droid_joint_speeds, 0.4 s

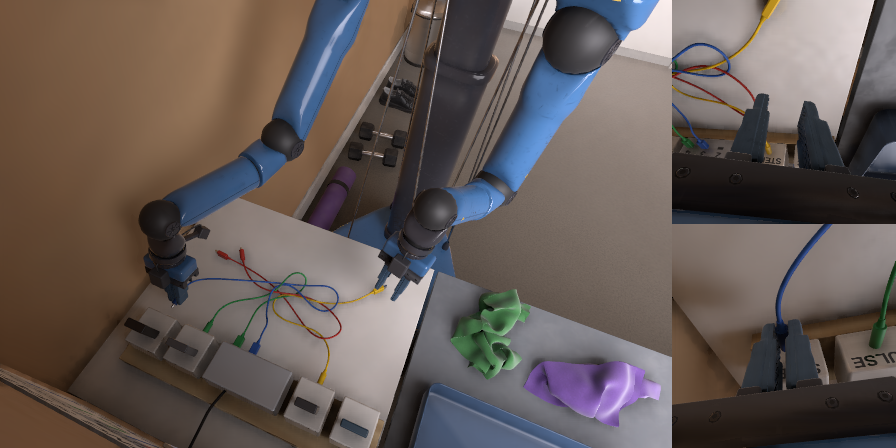R joints 10 33 69 4 -88 -16, 672 -300 824, 24 3 -97, -12 99 1, 11. L joints -17 -2 128 0 -106 10, 444 101 883, 33 -11 -94, 14 99 -6, 30. Torso joints 636. Base. Camera 841 174 1656, -51 -27 -82, -50 86 3

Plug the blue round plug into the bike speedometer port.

[-0.01, 0.03, -0.12, -0.01, 0.09, -0.02, 1.00, 0.00, 0.00, 0.00, 0.00, 0.00, 0.00, 0.68, 0.000, 0.000, 0.000, 0.000]
